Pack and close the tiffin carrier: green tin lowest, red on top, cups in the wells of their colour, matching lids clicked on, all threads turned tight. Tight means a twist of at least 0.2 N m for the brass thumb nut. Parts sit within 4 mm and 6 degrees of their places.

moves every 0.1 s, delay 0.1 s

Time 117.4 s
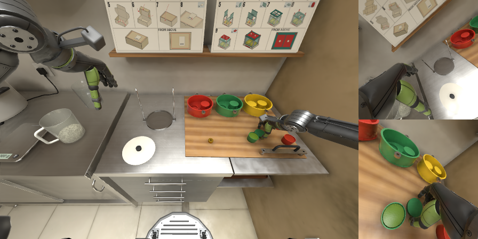C546 R609628353501600500522500598039t515510624i515585626m506543574r490540566l479539559e631550262 L443556332499600500501500400096t515512623i521394624m504394625r487393622l472396602e383545281 E500546

hold
R499500499
hold
hold
Rt500505500i500496500
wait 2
R500500499t500505500i500496500
hold
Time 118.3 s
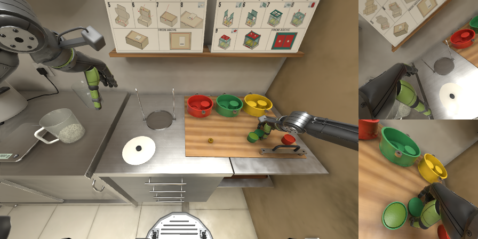C546 R609629353501600500522500598037t515511624i515583626m506543575r490540566l478539560e631551263 L443556332499600500501500400096t515512623i521394624m504394625r487393622l472396602e383545281 E500546

Rt500504500i500496500
Rt500504500i500496500
Ri500495500
Rt500504500
Rt500502500i501498500
Rt500507499i501494499m500500497r500500497l501500498
Ri501493499
Rt501508499i501493499m500500497r500500497l501500497
Rm500500497r500500497
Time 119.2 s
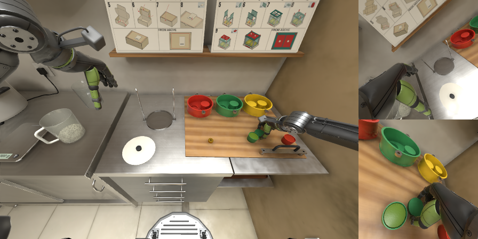C546 R609629353501600500522500598032t515514624i515579625m506544572r490540564l479539558e631551263 L443556332499600500501500400096t515512623i521394624m504394625r487393622l472396602e383545281 E500546

Ri501493500m500500497l500500498
Rm500500497r500500497l500500498
R500495499
R500486499t500508500m500500497r500501497l500501498
R497476498
R494470495
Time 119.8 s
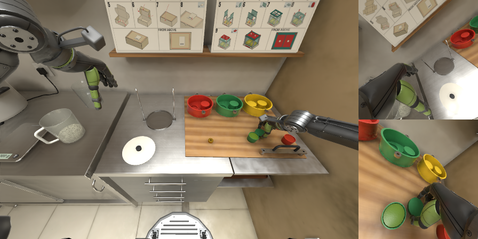C546 R609627353501600500522500598032t515514624i515579626m506544567r491540560l479540554e631550262 L443556332499600500501500400096t515512623i521394624m504394625r487393622l472396602e383545281 E500546

R486469491m500501498r499501499l500501499
R475472485
R470480481
R471489482
R479495487
